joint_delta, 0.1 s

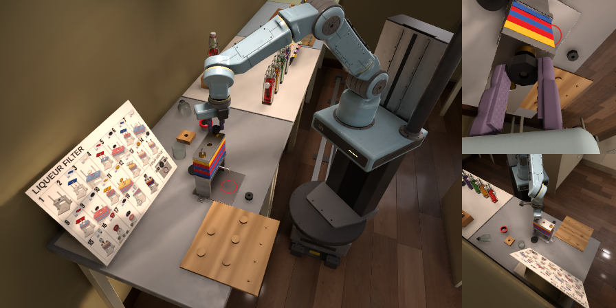R joints 0 42 -10 77 -14 73 -108, 658 -60 1064, -1 -1 -100, -98 21 0, 27. Torso joints 586. Base. Camera 1024 636 1689, -37 -62 -69, -87 50 1

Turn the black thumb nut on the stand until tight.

R497501496498503501513494 B500500500
